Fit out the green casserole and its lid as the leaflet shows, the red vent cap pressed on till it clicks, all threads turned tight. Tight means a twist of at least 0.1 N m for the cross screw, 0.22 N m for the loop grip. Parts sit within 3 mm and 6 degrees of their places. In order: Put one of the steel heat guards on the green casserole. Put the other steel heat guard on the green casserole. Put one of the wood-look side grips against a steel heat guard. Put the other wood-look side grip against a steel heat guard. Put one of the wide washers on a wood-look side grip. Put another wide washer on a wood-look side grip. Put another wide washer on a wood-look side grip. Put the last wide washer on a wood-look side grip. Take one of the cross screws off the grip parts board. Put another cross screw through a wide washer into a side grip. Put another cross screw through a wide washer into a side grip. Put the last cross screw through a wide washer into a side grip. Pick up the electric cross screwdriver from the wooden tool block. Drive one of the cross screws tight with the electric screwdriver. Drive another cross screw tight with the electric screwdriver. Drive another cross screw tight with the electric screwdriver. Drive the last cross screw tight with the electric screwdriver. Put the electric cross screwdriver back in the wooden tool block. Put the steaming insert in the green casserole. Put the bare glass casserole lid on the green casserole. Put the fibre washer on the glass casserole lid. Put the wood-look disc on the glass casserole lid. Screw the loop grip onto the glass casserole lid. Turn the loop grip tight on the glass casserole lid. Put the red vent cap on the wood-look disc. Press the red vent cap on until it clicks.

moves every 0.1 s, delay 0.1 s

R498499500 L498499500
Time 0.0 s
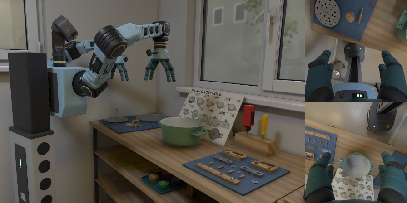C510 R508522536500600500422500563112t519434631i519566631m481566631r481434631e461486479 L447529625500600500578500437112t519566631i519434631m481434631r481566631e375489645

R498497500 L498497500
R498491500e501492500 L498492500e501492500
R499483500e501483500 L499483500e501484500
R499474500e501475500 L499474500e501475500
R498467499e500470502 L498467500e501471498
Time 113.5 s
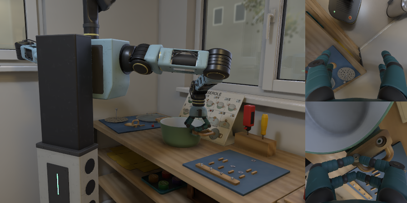C510 R555588540500600499600500499008t519489609i519513610m481506607r481494607e556505470 L404541612500600499401500514112t519566631i519434631m481434631r481566631e332491586

R500500499
R500501498
R501502498
hold
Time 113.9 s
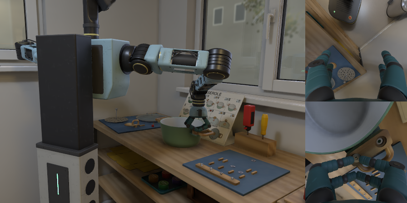C510 R555588540500600499600500499008t519489609i519513610m481506607r481494607e556505470 L403541612500600499401500514112t519566631i519434631m481434631r481566631e332491586

R500502499
R500503499
hold
R500499499
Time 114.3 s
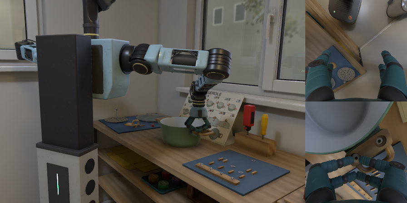C510 R556589540501600499600499499008t519488609i519512609m481506607r481494607e556505470 L403541612500600499401500514112t519566631i519434631m481434631r481566631e332491586

hold
hold
hold
hold
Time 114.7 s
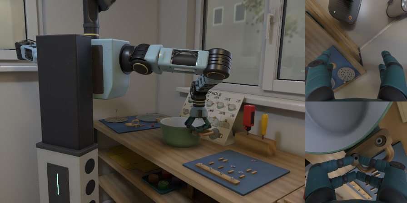C510 R556588540500600499600500499008t519488609i519512609m481506607r481494607e556505470 L404541612500600499401500514112t519566631i519434631m481434631r481566631e332491586

hold
Rt500505497i500493495m500495497r500505497
R499500499t500502499i500497499m500498499r500502499
Rt500499500i500501500m500501500r500499500
Rt500496500i500504500m500503500r500497500
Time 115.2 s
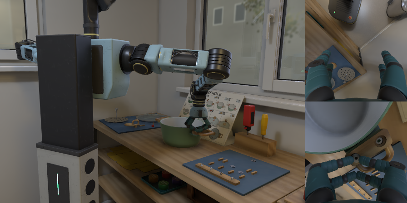C510 R556588540500600499600500499008t519488609i519513609m481506608r481494608e556505470 L404541612500600499401500514112t519566631i519434631m481434631r481566631e332491586

Rt500494500i500506500m500505500r500495500
Ri500507500m500510500r500490500
Ri500503500m500509501r500491501
Rt500498500r500493501
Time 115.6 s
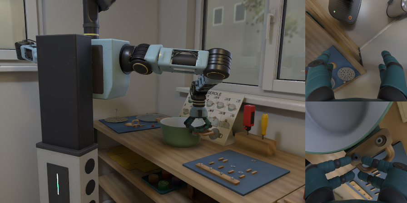C510 R556588540500600499600500499020t519483609i519519609m481514608r481486608e556505470 L404541612500600499401500514112t519566631i519434631m481434631r481566631e332491586

hold
hold
hold
R499486500t500495500i500504500m500505500r500495500
R501473496500501500500
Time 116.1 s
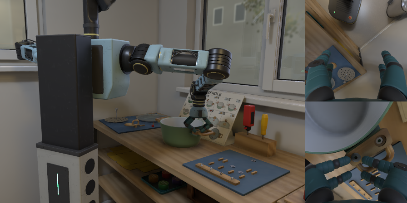C510 R556588540500600499600500499022t519481609i519519609m481518609r481482609e556504469 L404541612500600499401500514112t519566631i519434631m481434631r481566631e332491586

R510468479501504500500t500497500
R521474458501507500500
R530489438500509500500
R536503427500510500500
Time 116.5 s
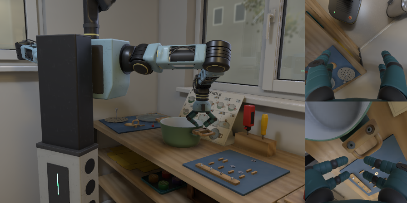C510 R561580530500600500600500493028t519478609i519522609m481522609r481478609e551494460 L403541612500600499401500514112t519566631i519434631m481434631r481566631e332491586

R538517424500511500500
R539526424500511500500e480478478
R538533425500511500500e486488485
R537536426500510500500e492496491
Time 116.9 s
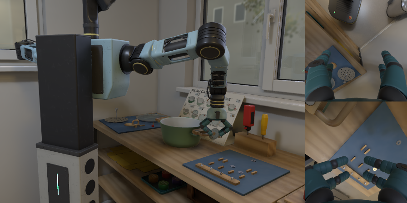C510 R573587506500600500598500481028t519478609i519522609m481522609r481478609e544486452 L403541612500600499401500514112t519566631i519434631m481434631r481566631e332491586

R536538426500510499500e496502494
R535537429500510499500
R529533439500508499500
R522526453499506499500
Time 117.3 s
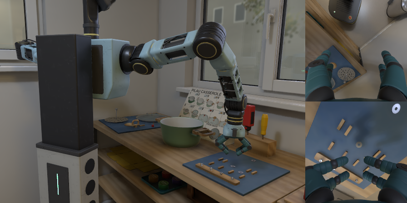C510 R584599484499600501596501470028t519478609i519522609m481522609r481478609e544487451 L404541612500600499401500514112t519566631i519434631m481434631r481566631e332491586

R513517471499504499500
hold
R502502495
hold
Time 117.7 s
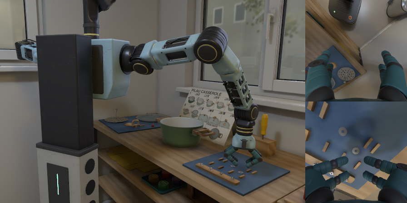C510 R587603476500600500594500467028t519478609i519522609m481522609r481478609e545489451 L404541612500600499401500514112t519566631i519434631m481434631r481566631e332491586

hold
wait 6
R498499500500507500500
R498498501500515500500
R496498503500527500500
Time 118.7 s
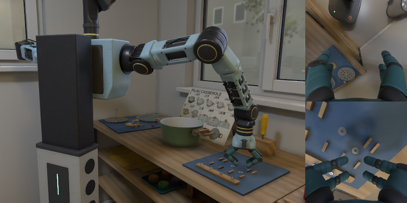C510 R587603476500600500593500464028t519478609i519522609m481522609r481478609e545489451 L404541612500600499401500514112t519566631i519434631m481434631r481566631e332491586

R495498505500537499500
R493499506500544499500
R493499506500547500500
R493499506500547500500
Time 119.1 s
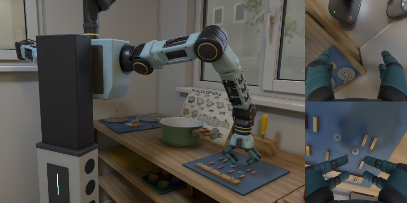C510 R586603478500600500572499431028t519478609i519522609m481522609r481478609e545488452 L404541612500600499401500514112t519566631i519434631m481434631r481566631e332491586

R493500506500546500500
R495500505500540500500e501501501
R496501503500531500500
R497501501500519500500
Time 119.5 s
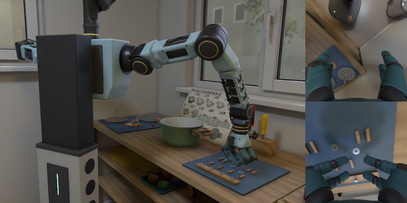C510 R584603480500600499531499405028t519478609i519522609m481522609r481478609e546487453 L404541612500600499401500514112t519566631i519434631m481434631r481566631e332491586

R498501500500510500500
hold
hold
hold
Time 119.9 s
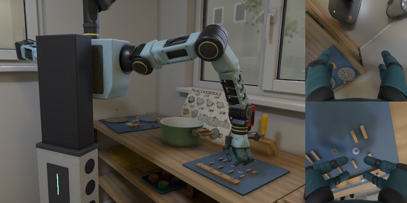C510 R584603480500600500519500402028t519478609i519522609m481522609r481478609e546488453 L404541612500600499401500514112t519566631i519434631m481434631r481566631e332491586

R499499499
hold
hold
R499499499
hold
R499499499
R499499499
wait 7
R499509499
R499519499
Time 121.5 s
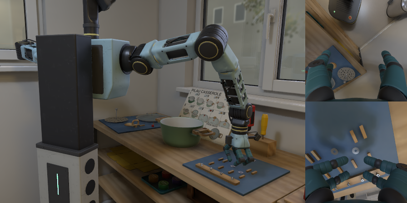C510 R584604480500600500519500402028t519478609i519522609m481522609r481478609e546488453 L404541612500600499401500514112t519566631i519434631m481434631r481566631e332491586

R499524499
R499523500
R499517500
R499513500
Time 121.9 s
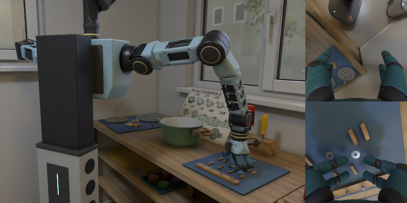C510 R584611480500600500519500402028t519478609i519522609m481522609r481478609e549492456 L404541612500600499401500514112t519566631i519434631m481434631r481566631e332491586

hold
hold
hold
hold
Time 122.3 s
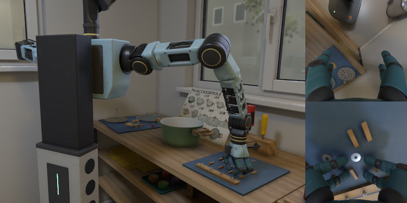C510 R583613480500600499519500402028t519478609i519522609m481522609r481478609e549494457 L404541612500600499401500514112t519566631i519434631m481434631r481566631e332491586

R499500499
hold
R499502499
hold
R499503499
Rr500500501
Rt500500501m500500501
Ri500500501
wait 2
Rr500499501
hold
Rt500505500i500495500m500495500r500504500
hold
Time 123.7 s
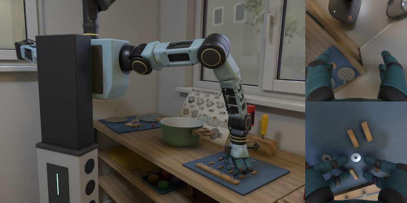C510 R583613480500600500519500402028t519478609i519522609m481522609r481478609e550494457 L403541612500600499401500514112t519566631i519434631m481434631r481566631e332491586

R499502499r500505500
Rt500504501i500495501m500496501r500504501
R499502499t500504501i500496501m500496501r500504501
Rt500504501i500496501m500496501r500499501
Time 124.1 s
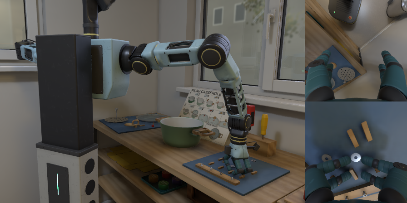C510 R583613480500600500519500402016t519484609i519516609m481516609r481483609e549494457 L403541612500600499401500514112t519566631i519434631m481434631r481566631e332491586

Rt500505500i500495500m500495500
R500503498t500505500i500495500m500495500
Rt500503500i500497500m500495500
Rt500499500i500500499m500495500
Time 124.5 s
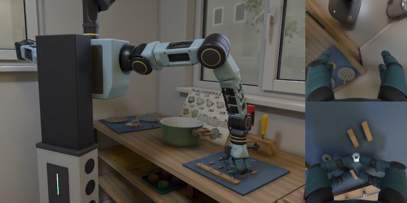C510 R583613480500600500519500402009t519488609i519513609m481511609r481482609e549494457 L403541612500600499401500514112t519566631i519434631m481434631r481566631e332491586

R500503499t500500499i500500499m500495500
Rm500495500
Rt500502499i500496498m500498498r500503499
Rt500505498i500493497m500497497r500507497
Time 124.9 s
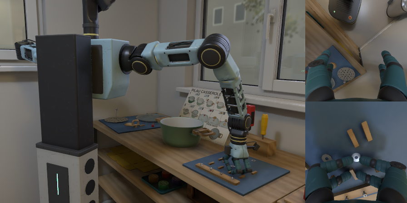C510 R583613480500600500519500402010t519488609i519513609m481506609r481482608e550494457 L403541612500600499401500514112t519566631i519434631m481434631r481566631e332491586

Rt500507496i500490494m500494494r500510495
Rr500508495
R499503499m500495496r500507496
Rt500506496
hold
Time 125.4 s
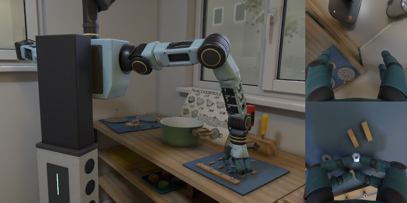C510 R583613480501600499518499402009t519488609i519513609m481505607r481484608e550494457 L403541612500600499401500514112t519566631i519434631m481434631r481566631e332491586

hold
R499496499
R499488499500498500500
R498475502500492500500
R497464508501484500500
R492459524501476500500
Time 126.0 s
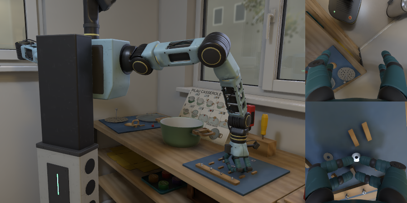C510 R583609480501600499523499403009t519488609i519513609m481503605r481488606e547490455 L404541612500600499401500514112t519566631i519434631m481434631r481566631e332491586

R488459540500471501500
R485461553500467500500
R483464559500465501500
R483465561500465500500
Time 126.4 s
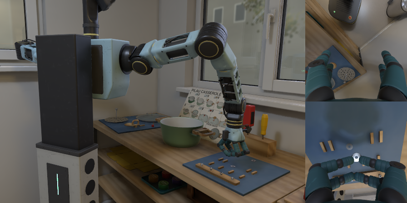C510 R580596493501600500552499415008t519489608i519513609m481502605r481489605e545485454 L404541612500600499401500514112t519566631i519434631m481434631r481566631e332491586

R482466562500465501500
R481467562500465500500
R481469563501464500500t500506497i500489493m500498499r500503499
R481477565501464500500
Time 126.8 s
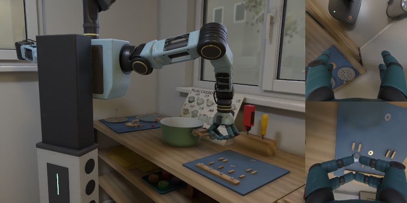C510 R575586513501600499581499441008t519489608i519513609m481502605r481489605e548488456 L404541612500600499401500514112t519566631i519434631m481434631r481566631e332491586

R481485566501465501500
R481492565500467501500
R482497560500470500500
R486505545500475500500
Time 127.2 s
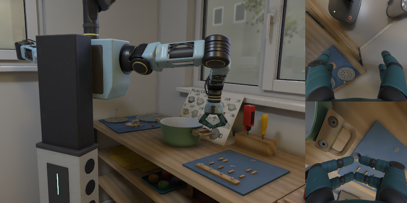C510 R569581534500600500597500476008t519488609i519512609m481502605r481490606e554499466 L404541612500600499401500514112t519566631i519434631m481434631r481566631e332491586

R490511530501480500500
R495511515
hold
hold
